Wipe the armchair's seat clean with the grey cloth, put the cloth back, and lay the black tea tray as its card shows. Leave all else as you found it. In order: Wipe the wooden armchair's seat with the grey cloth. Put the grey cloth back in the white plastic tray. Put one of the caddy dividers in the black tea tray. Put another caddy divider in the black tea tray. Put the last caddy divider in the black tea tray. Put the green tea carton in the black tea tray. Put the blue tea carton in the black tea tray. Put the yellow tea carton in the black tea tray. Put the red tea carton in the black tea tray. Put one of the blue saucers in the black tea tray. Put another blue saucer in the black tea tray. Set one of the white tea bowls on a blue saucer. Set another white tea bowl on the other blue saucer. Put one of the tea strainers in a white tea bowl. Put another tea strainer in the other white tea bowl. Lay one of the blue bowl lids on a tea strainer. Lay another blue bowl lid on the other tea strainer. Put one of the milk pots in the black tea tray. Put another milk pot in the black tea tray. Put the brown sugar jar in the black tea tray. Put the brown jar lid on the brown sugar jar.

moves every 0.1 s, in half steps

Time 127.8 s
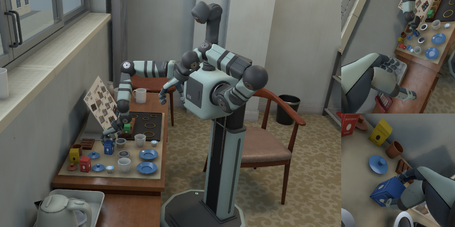C525 R425752673499600500403499525040t513511604i520564605m505564605r492534555e450652707 L510646587516598494591482463070t513502605i517419605m503419605r489419602e581604547

R503478501e499494513
R503454505500498500500t500510499i499495499m500495499e501478523
R504434526500496500500r500500498
R508426550500496500500r500500498
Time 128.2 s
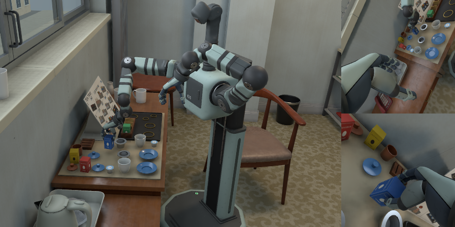C525 R425744674499600500403499524039t513512604i520563605m505564605r492534552e451648713 L510647587516598494591482463070t513502605i517419605m503419605r489419602e581604547

R512430575499494498500r500500498
R517442591501492497500
R521454600500492500500i500496500r500500498
R525464603500492500500
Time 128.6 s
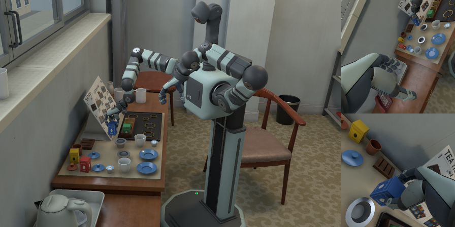C525 R427731692499600500402499519039t513512604i520563605m505564605r492534550e461641738 L510646587516598494591482463070t513502605i517419605m503419605r489419602e581604547

R528474601500492500500
R528482593499492498500r500501498
R531488594499490498500e657596599
R532490600502490499500
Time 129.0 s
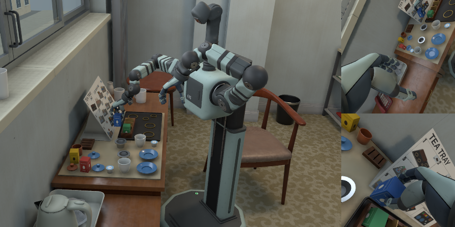C525 R432727712500600499401500513039t513512604i520564605m505564605r492535548e489656764 L510646587516598494591482463070t513502605i517419605m503419605r489419602e581604547

R534494611503490501500
R532500607500490500500
R535508608500492500500
R537512607502492499500
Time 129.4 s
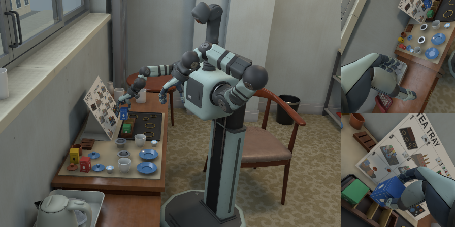C525 R439727735500600499400500506039t513512604i520564605m505564605r492535547e520669770 L510646587516598494591482463070t513502605i517419605m503419605r489419602e581605547

R535516604503494501500
R534520599501494502500
R529522583
R522520562
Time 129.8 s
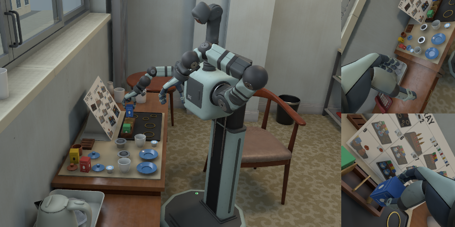C525 R446731757499600500400499502039t513512604i520564605m505564605r492535547e536672769 L510646587516598494591482463070t513502605i517419605m503419605r489419602e581605547

R512512535
hold
R501500502502500499500
hold
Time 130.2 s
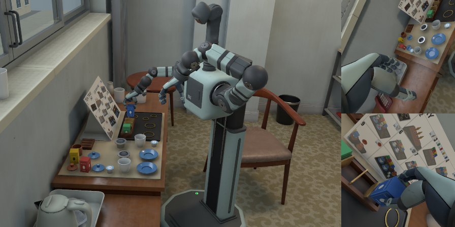C525 R446733761500600501400500502039t513512604i520564605m505564605r492535547e538672768 L510646587516598494591482463070t513502605i517419605m503419605r489419602e581605547

hold
R497502502
R491506508499500503500e493510497
R491510508e495512496
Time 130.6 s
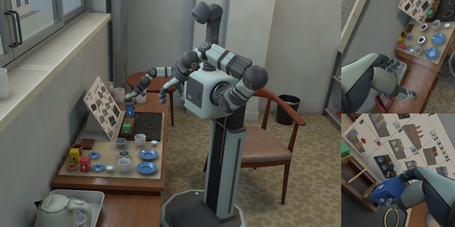C525 R445734762499600500400499502039t513512604i520564605m505564605r492535547e537672768 L510646587516598494591482463070t513502605i517419605m503419605r489419602e581604547

R497512502e498510497
R502514499e499504498
R502516499e498498501
R503512501e497494502
